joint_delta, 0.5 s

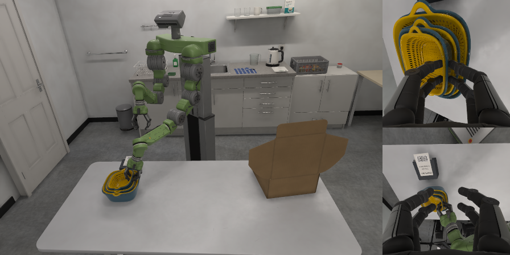R joints -36 -19 69 79 110 160 10, 414 41 345, 17 12 -98, -71 71 -4, 47, tips 18 -31 147, 18 31 147, -18 31 147, -18 -31 146. L joints 7 8 41 38 44 -89 -26, 616 189 130, 24 -26 -93, -69 63 -36, 7, tips 19 10 146, 18 -13 146, -18 -12 147, -18 11 147. Torso joints 831. Base. Camera 1102 1376 1102, -56 -68 -47, -75 66 -6

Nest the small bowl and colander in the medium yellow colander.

R500500500500500500500501i500500500m500501500r500500500 L500482537513514461525548t500528501i500474501m500475500r500529500 B500500500
